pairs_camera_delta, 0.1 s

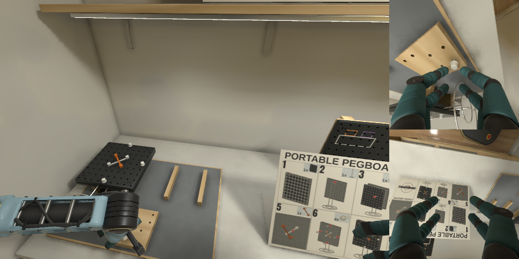R 318 192 304, 2 59 81, -100 -2 4, 55, tips 19 -36 131, 19 35 131, -19 36 131, -19 -36 131. L -221 296 554, -32 56 76, -69 41 -60, 20, tips 19 18 131, 19 -18 131, -19 -18 131, -19 18 131. Base. Head 21 34. Camera 1485, 0 -82 -57

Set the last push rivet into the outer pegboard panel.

R: position x=+0 y=+0 z=+0 grip=+1 thumb thumb_x=+0 thumb_y=+0 thumb_z=+0 index index_x=+0 index_y=+0 index_z=+0 middle middle_x=+0 middle_y=+0 middle_z=+0 ring ring_x=+0 ring_y=+0 ring_z=+0 | L: position x=+0 y=+8 z=+5 rotation rx=+0.0 ry=+0.0 rz=+0.1 grip=+1 thumb thumb_x=+0 thumb_y=+0 thumb_z=+0 index index_x=+0 index_y=+0 index_z=+0 middle middle_x=+0 middle_y=+0 middle_z=+0 ring ring_x=+0 ring_y=+0 ring_z=+0 | base forward=+0 left=+0 turn_left=+0.0 | head pan=-0.1 tilt=+0.0
